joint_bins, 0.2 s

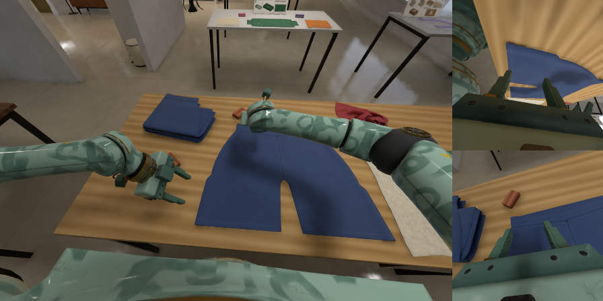R joints 75 18 -90 84 50 -81 -77, 621 -66 969, 71 -1 -71, -2 -100 0, 64. L joints 65 67 -85 137 90 -61 -8, 309 147 978, 6 -53 -85, 100 -2 8, 64. Torso joints 391. Base. Camera 122 6 1420, 60 5 -80, 8 -100 0

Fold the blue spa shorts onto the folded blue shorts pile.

128 128 128 128 128 128 128 148 128 128 129 129 139 119 131 148 127 128 128 128
